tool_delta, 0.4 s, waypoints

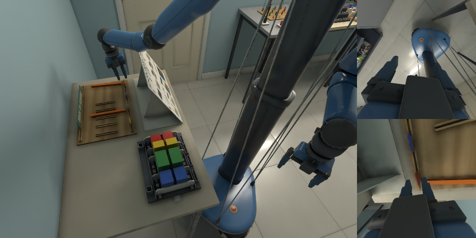R -298 684 901, 20 97 -13, -95 16 -26, 29. L 416 608 296, 0 100 0, -76 0 65, 94. Base. Camera 762, 2 76 66, 100 -3 0

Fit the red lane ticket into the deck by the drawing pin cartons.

R494504524500499500500 L500499500 B500500500
